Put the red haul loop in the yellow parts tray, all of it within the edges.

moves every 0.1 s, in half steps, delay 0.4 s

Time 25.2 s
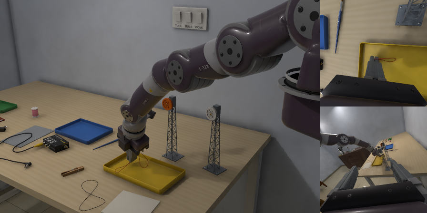C520 R608575464403511521523522595094e692512478 L474640499491591541569536437001e515549429

hold
hold
hold
hold
hold
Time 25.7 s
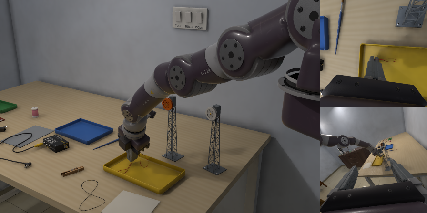C520 R608575464403511521523522595094e692512478 L475640499490590542569536437001e515549429

hold
hold
hold
hold
hold
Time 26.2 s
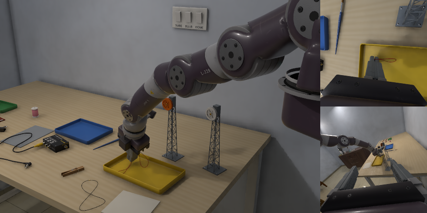C520 R608575464403511521523522595094e692512478 L475640499490590542569536437001e515549429

L500498497500500500525
hold
hold
hold
L501496498501500498503
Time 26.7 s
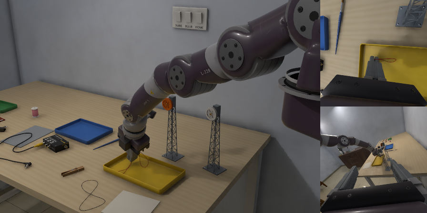C520 R608575464403511521523522595094e692512478 L475640499490590542569536437001e515549429

L503488497
L501476493500500500507
L500458487
L501444480500500500511
L495428471
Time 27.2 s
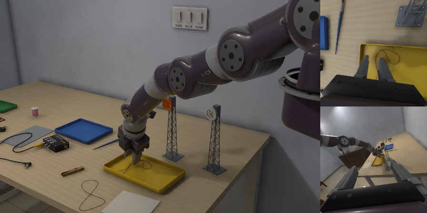C520 R608575464403511521523522595094e692512478 L475640499491590542569536437029e514548430

L492418463498500499510
L490418458
L492426463498500499503
L495446471
L498466480
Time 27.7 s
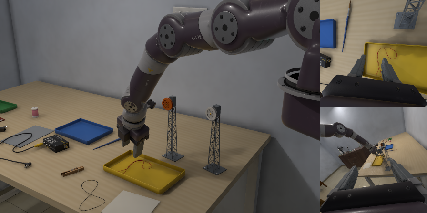C520 R608575464403511521523522595094e692513478 L474630496490590542569537438047e509526434

L499484489
hold
hold
hold
hold
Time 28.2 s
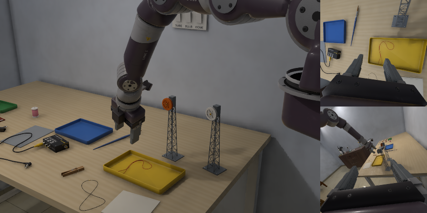C520 R608575464403511521523522595094e692513478 L472614488490590542569536438060e506506433

L503498497
hold
hold
hold
hold
hold
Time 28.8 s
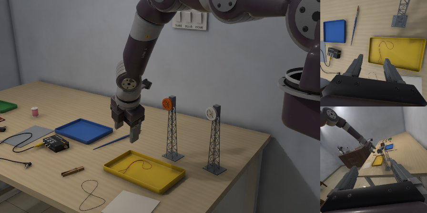C520 R608575464403511521523522595094e692512478 L472613488491590542569536437060e505505432

hold
hold
hold
hold
hold
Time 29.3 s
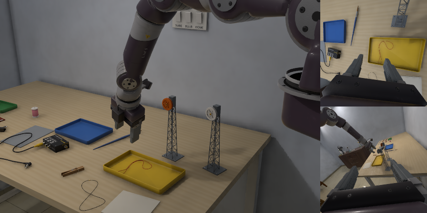C520 R608575464403511521523522595094e692512478 L472613488491591542569536437060e505505432

hold
hold
hold
hold
hold
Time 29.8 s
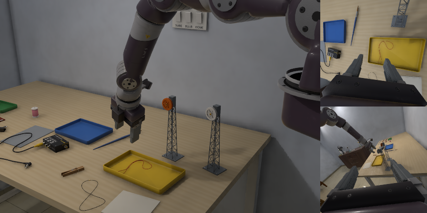C520 R608575464403511521523522595094e692512478 L472613488491591542569536437060e505505432

done
